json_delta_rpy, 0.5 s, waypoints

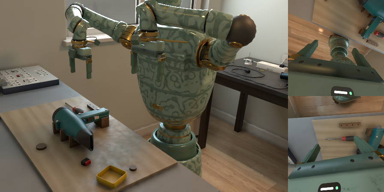R 402 -262 179, 0 0 -100, 0 100 0, 110. L 419 151 277, 0 0 -100, 0 -100 0, 110. Base. Camera 1152 791 586, -69 -61 -37, -67 74 4

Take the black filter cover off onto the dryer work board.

{"right": {"position": {"x": 0.3, "y": 0.6, "z": -0.1}, "rotation": {"roll": 0.0, "pitch": 0.1, "yaw": 0.0}}, "left": {"position": {"x": 1.5, "y": 0.9, "z": -0.1}, "rotation": {"roll": 0.0, "pitch": 0.1, "yaw": 0.0}}, "base": {"forward": 45.6, "left": 33.0, "turn_left": -5.2}}
